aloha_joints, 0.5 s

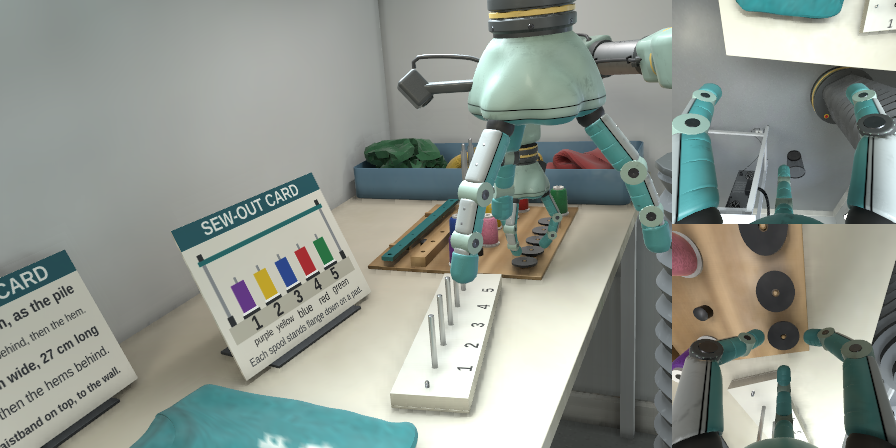R joints 76 81 -91 134 -132 97 97, 310 -369 57, 0 0 -100, -30 95 0, 52, tips 0 -34 146, 29 17 147, -29 17 147. L joints 116 42 -100 73 -120 129 -104, 554 318 322, 0 0 -100, 0 -100 0, 142, tips 0 82 147, 71 -41 147, -71 -41 147. Torso joints 322. Camera 753 822 506, -9 -95 -29, -99 12 -11
[2.021, 0.725, -1.738, 1.277, -2.096, 2.251, -1.822, 1.00, 0.000, 0.082, 0.147, 0.071, -0.041, 0.147, -0.071, -0.041, 0.147, 1.325, 1.416, -1.589, 2.345, -2.297, 1.692, 1.693, 0.36, 0.000, -0.034, 0.146, 0.029, 0.017, 0.147, -0.029, 0.017, 0.147, 0.322]

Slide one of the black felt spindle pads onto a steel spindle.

[2.021, 0.725, -1.738, 1.278, -2.096, 2.251, -1.822, 1.00, 0.000, 0.082, 0.147, 0.071, -0.041, 0.147, -0.071, -0.041, 0.147, 1.310, 1.416, -1.595, 2.339, -2.306, 1.675, 1.700, 0.36, 0.000, -0.034, 0.146, 0.029, 0.017, 0.147, -0.029, 0.016, 0.146, 0.322]
